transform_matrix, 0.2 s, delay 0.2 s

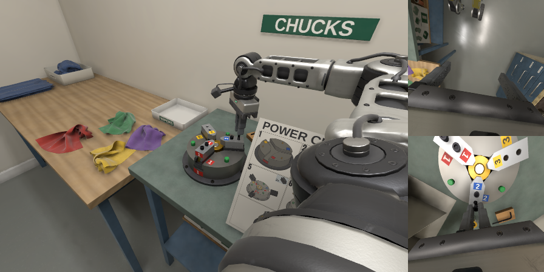R 317 -558 1011, 1 -1 -100, 78 -63 1, 11. L 357 188 1307, 0 0 -100, 0 100 0, 110. Base. Head -53 36. Camera 93 -70 1359, 49 -65 -58, -79 -61 0
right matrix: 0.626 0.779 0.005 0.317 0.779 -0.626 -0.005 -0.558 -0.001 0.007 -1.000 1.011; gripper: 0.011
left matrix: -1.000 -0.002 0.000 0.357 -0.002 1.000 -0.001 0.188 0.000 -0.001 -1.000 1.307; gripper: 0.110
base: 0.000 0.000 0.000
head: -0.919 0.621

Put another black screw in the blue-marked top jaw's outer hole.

right matrix: 0.627 0.779 0.005 0.316 0.779 -0.627 -0.005 -0.559 -0.001 0.007 -1.000 1.003; gripper: 0.000
head: -0.918 0.620
